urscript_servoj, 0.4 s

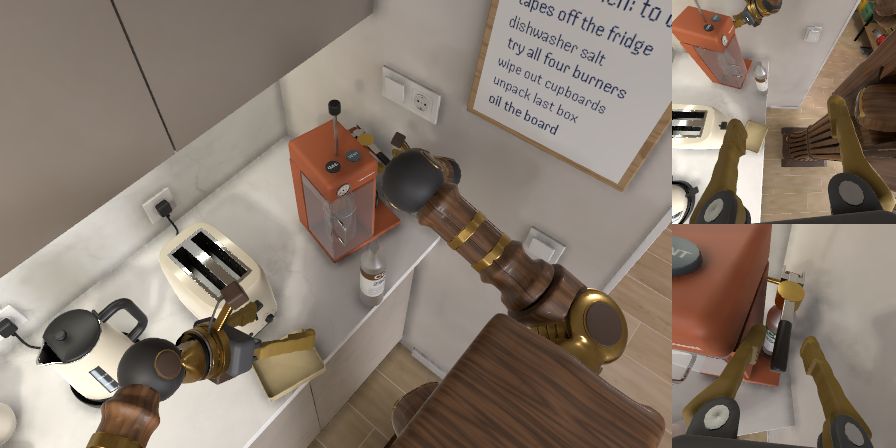R joints 116 -6 -43 107 151 -53 53, 571 -469 1172, 81 -19 -55, -23 -97 0, 45. L joints 144 46 55 117 -16 -46 145, 372 55 1403, -6 -77 -64, -94 -16 29, 100. Torso joints 614. Camera 84 209 2101, 40 -41 -82, -74 -67 -4
servoj([2.0200, -0.1119, -0.7524, 1.8756, 2.6311, -0.9276, 0.9330]) # right
rq_move(140) # right
servoj([2.5046, 0.7992, 0.9632, 2.0384, -0.2752, -0.8001, 2.5346]) # left
rq_move(0) # left
set_torso([0.614])

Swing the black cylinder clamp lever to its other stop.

servoj([2.0134, -0.1074, -0.7504, 1.8611, 2.6318, -0.9194, 0.9351]) # right
rq_move(242) # right
servoj([2.5036, 0.7982, 0.9634, 2.0374, -0.2748, -0.8008, 2.5342]) # left
